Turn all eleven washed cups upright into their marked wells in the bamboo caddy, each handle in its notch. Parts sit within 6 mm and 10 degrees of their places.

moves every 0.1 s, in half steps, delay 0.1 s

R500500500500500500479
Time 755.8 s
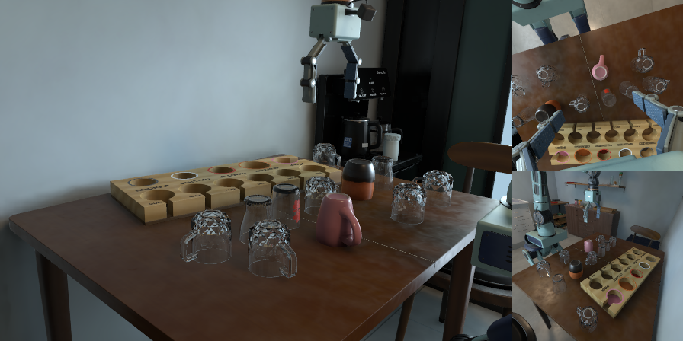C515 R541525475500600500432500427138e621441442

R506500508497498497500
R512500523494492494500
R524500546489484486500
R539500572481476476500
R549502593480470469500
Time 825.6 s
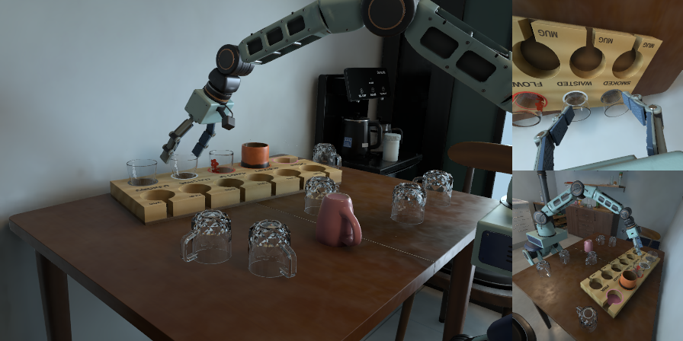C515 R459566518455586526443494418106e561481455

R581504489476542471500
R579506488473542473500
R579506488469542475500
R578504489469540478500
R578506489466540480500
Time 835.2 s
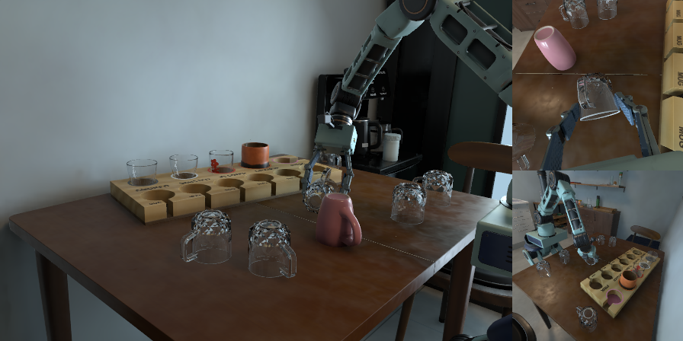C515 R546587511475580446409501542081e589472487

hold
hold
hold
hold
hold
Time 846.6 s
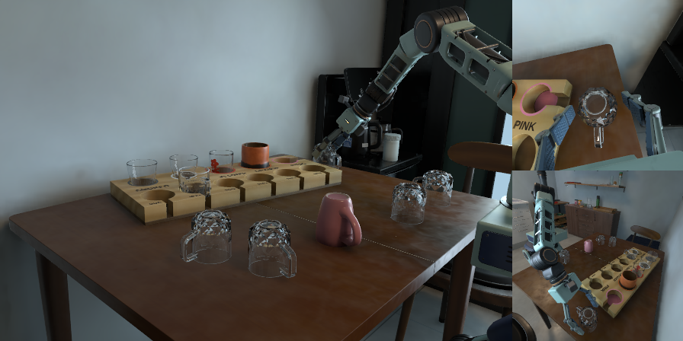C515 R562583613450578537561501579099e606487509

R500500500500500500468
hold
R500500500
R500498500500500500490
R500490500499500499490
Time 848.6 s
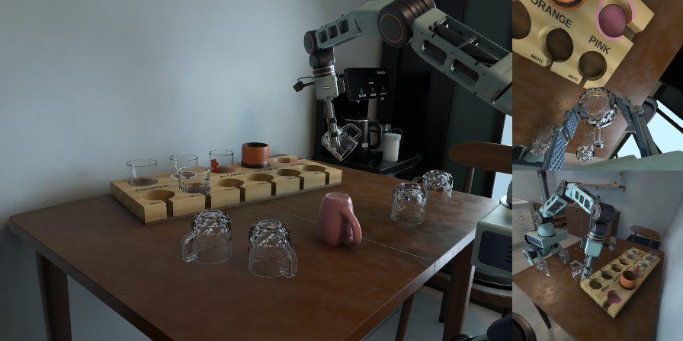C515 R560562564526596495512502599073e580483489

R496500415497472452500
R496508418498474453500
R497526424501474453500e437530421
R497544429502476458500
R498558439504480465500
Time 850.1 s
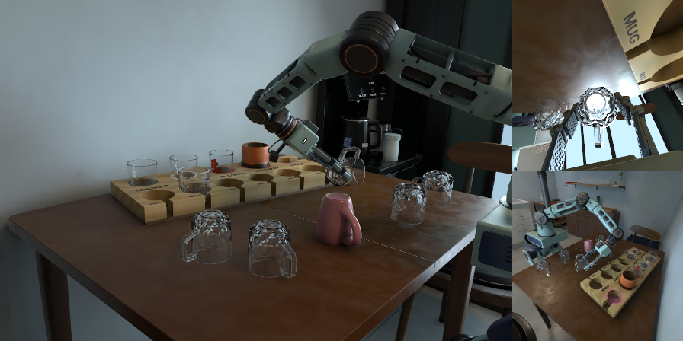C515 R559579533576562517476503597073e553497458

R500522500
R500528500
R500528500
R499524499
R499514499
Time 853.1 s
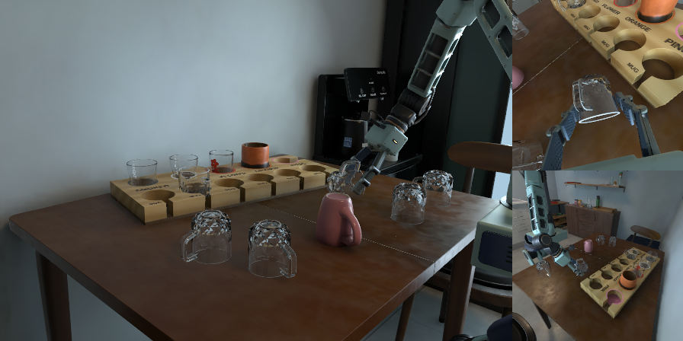C515 R569587536440579485476501597081e618462492

R501500499499500507500
hold
hold
hold
hold
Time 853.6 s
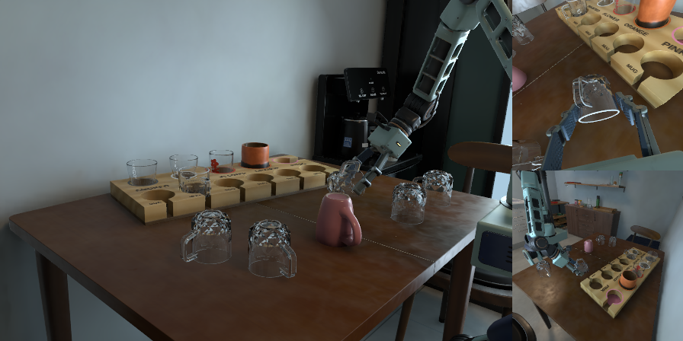C515 R569587535436575484476500597081e621463494

R500500500
hold
hold
hold
hold
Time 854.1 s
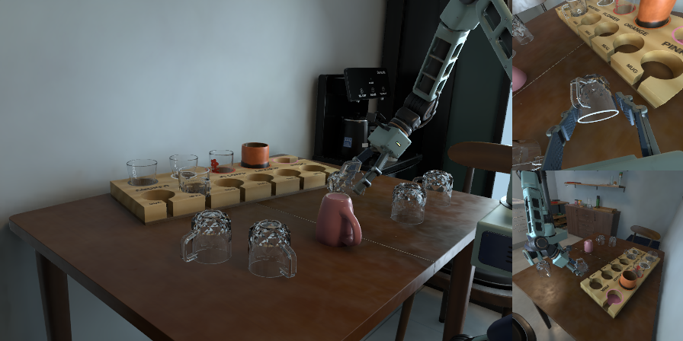C515 R569587535436575484476501597081e621463494

hold
hold
hold
hold
hold
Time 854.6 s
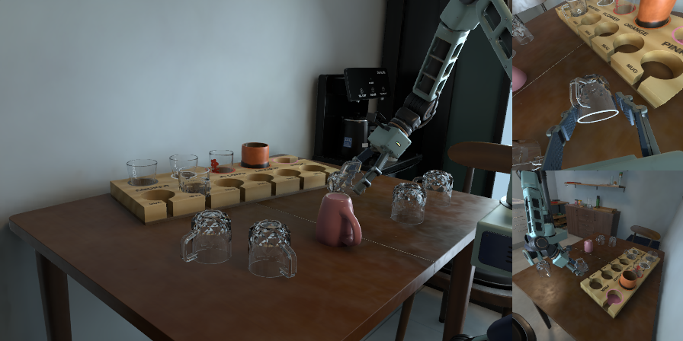C515 R569587535436575484476501597081e621463494

hold
hold
hold
hold
hold
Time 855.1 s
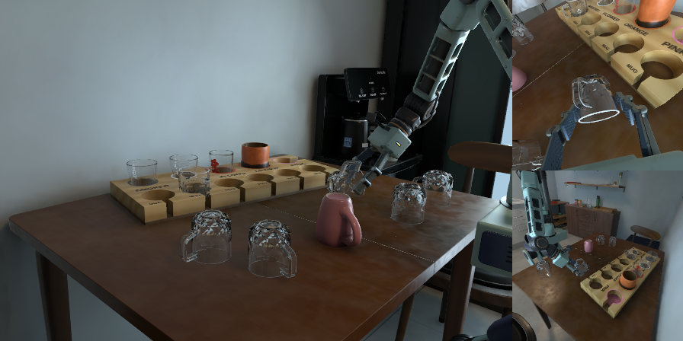C515 R569587535436576484476501597081e621463494

hold
hold
hold
hold
hold
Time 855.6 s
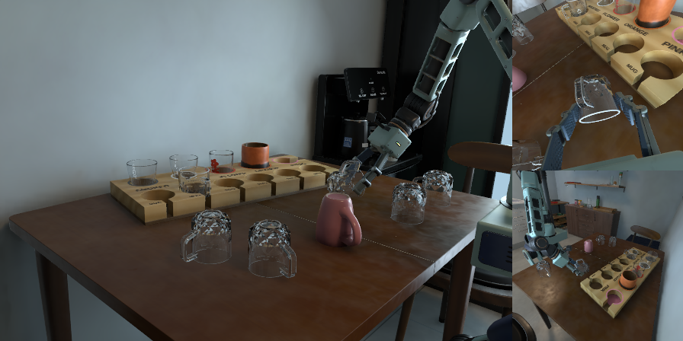C515 R569587535436575484476501597081e621463494

hold
hold
hold
hold
hold
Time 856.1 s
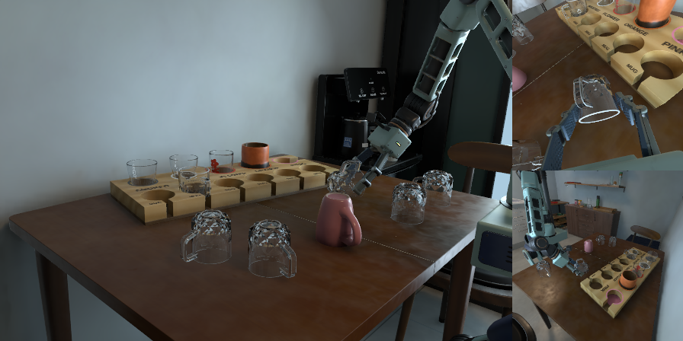C515 R569587535436576484476501597081e621463494

hold
hold
hold
hold
hold
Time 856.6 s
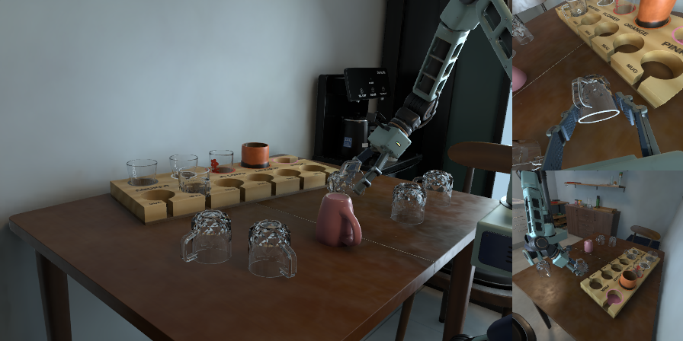C515 R569587535436575484476501597081e621463494

hold
hold
hold
hold
hold
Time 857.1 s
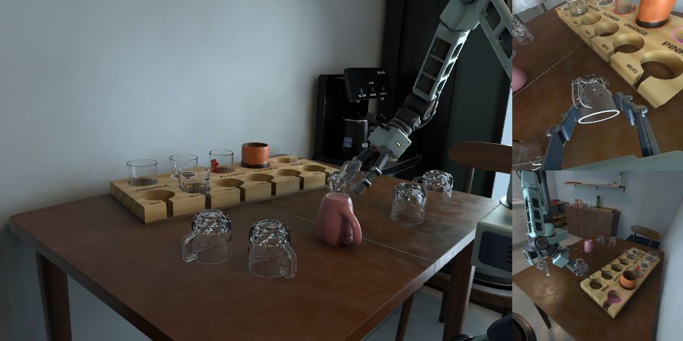C515 R569587535436575484476501597081e621463494

hold
hold
hold
R500500500500500500482
hold
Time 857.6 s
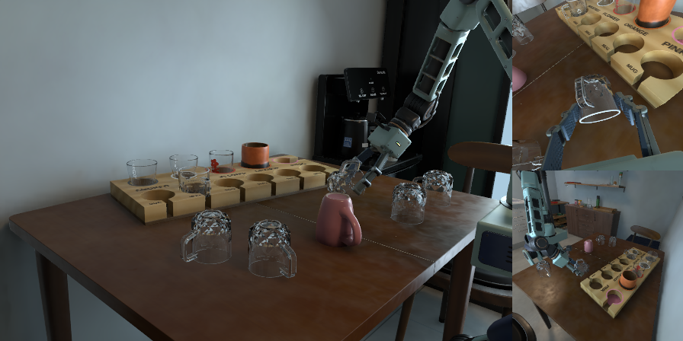C515 R569587535436575484476501597081e621463494

hold
hold
R500500500500500500490
R500496500501500493490
R501494499503500486500
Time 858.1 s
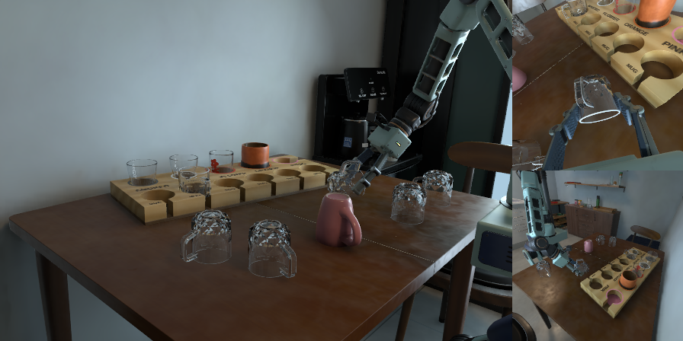C515 R569587535437576484476501597074e621463494

R501488499505498472500
R503482500510498459500
R500478500512500450500
R501476501514500449500
R499472501512498450500
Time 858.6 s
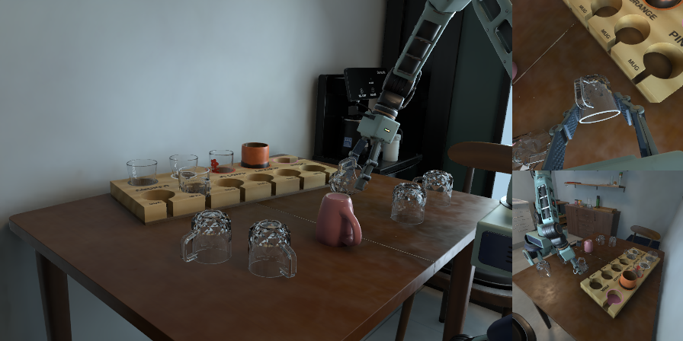C515 R570583535467594490476501597074e610457482

R493468499512496453500
R474452495512490462500
R459434488511482469500
R445418482508476477500
R433410479507472484500
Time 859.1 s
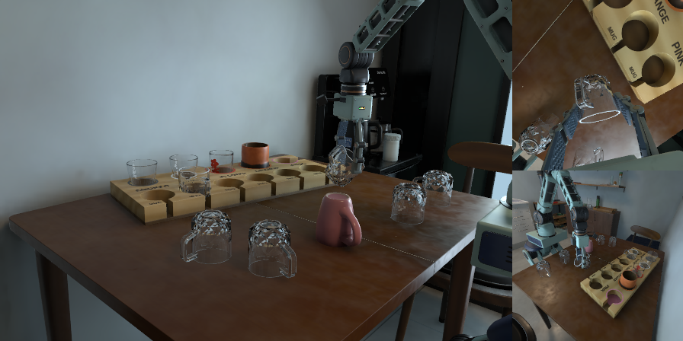C515 R564570533503600500466501594074e596455467

R425408477507470487500
R423416475507470487500
R415434472508466486500
R405454468510460484500
R396478466513456484500
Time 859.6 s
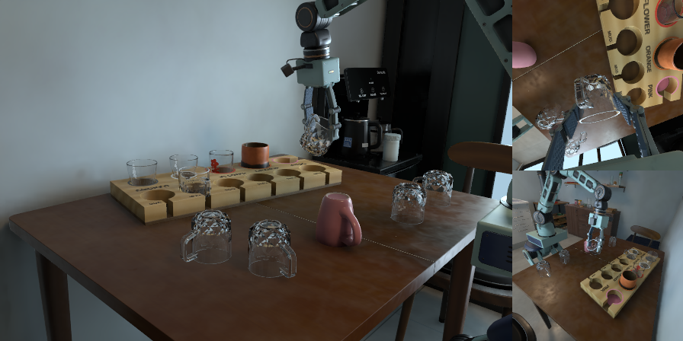C515 R542549526515598511439501579074e591455458

R391492466515454487500
R385498466517454489500
R384498464520454489500
R384498464521452490500
R382498463521450493500
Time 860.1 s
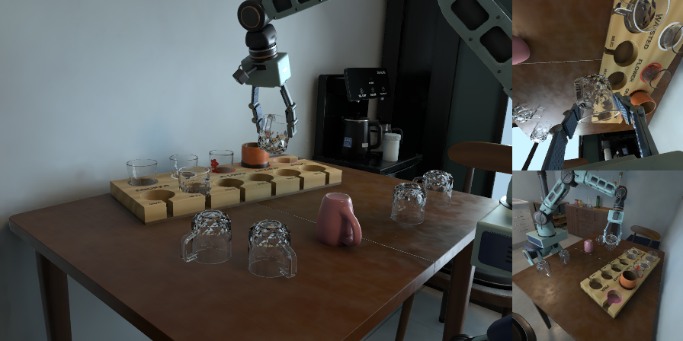C515 R511547517519592534411501546074e575464452

R384498464520452494500
R384498464521452496500
R382498463524452498500
R382498463524452501500
R387506464523454503500
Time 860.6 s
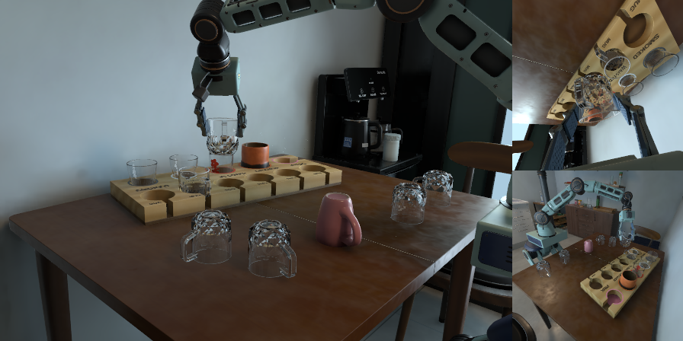C515 R479547506502582558400501502074e563476442

R391518468521456504500
R399538471518458504500
R414554474517464506500
R431560479513470507500
R446558483509476506500
